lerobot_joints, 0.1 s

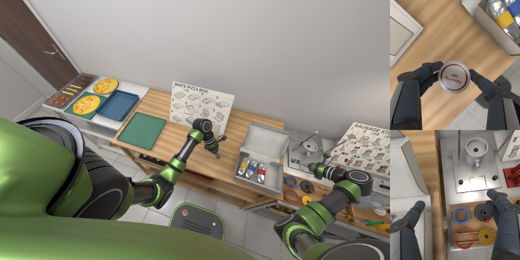R joints 43 15 84 51 -101 47, 559 -480 962, 55 -2 -83, -5 -100 0, 117, tips 0 -67 145, 12 67 147, -12 66 147. L joints -15 6 98 41 -110 57, 492 22 950, 27 -22 -94, -79 -61 -8, 45, tips 0 31 145, 12 -29 146, -12 -32 146. Torso joints 744. Base. Camera 100 21 1737, 52 17 -84, 32 -95 0
{"right_j1.pos": 42.8, "right_j2.pos": 14.8, "right_j3.pos": 84.2, "right_j4.pos": 51.4, "right_j5.pos": -100.8, "right_j6.pos": 46.7, "right_grip.pos": 93, "right_thumb_x.pos": 0.0, "right_thumb_y.pos": -67.4, "right_thumb_z.pos": 145.5, "right_index_x.pos": 11.5, "right_index_y.pos": 67.0, "right_index_z.pos": 146.8, "right_middle_x.pos": -11.5, "right_middle_y.pos": 66.3, "right_middle_z.pos": 146.5, "left_j1.pos": -14.7, "left_j2.pos": 6.2, "left_j3.pos": 98.3, "left_j4.pos": 40.9, "left_j5.pos": -109.7, "left_j6.pos": 56.8, "left_grip.pos": 35, "left_thumb_x.pos": 0.0, "left_thumb_y.pos": 31.2, "left_thumb_z.pos": 144.7, "left_index_x.pos": 11.5, "left_index_y.pos": -29.4, "left_index_z.pos": 146.4, "left_middle_x.pos": -11.5, "left_middle_y.pos": -31.6, "left_middle_z.pos": 146.4, "t1.pos": 743.7, "forward.pos": 0.0, "left.pos": 0.0, "turn_left.pos": 0.0}

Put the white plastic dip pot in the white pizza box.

{"right_j1.pos": 42.8, "right_j2.pos": 14.8, "right_j3.pos": 84.1, "right_j4.pos": 51.4, "right_j5.pos": -100.8, "right_j6.pos": 46.7, "right_grip.pos": 92, "right_thumb_x.pos": 0.0, "right_thumb_y.pos": -67.2, "right_thumb_z.pos": 145.6, "right_index_x.pos": 11.5, "right_index_y.pos": 66.9, "right_index_z.pos": 146.9, "right_middle_x.pos": -11.5, "right_middle_y.pos": 66.0, "right_middle_z.pos": 146.6, "left_j1.pos": -23.3, "left_j2.pos": 10.0, "left_j3.pos": 93.2, "left_j4.pos": 40.9, "left_j5.pos": -109.1, "left_j6.pos": 55.2, "left_grip.pos": 24, "left_thumb_x.pos": 0.0, "left_thumb_y.pos": 20.5, "left_thumb_z.pos": 142.2, "left_index_x.pos": 11.5, "left_index_y.pos": -22.1, "left_index_z.pos": 144.2, "left_middle_x.pos": -11.5, "left_middle_y.pos": -20.9, "left_middle_z.pos": 144.4, "t1.pos": 743.7, "forward.pos": 0.0, "left.pos": 0.0, "turn_left.pos": 0.0}
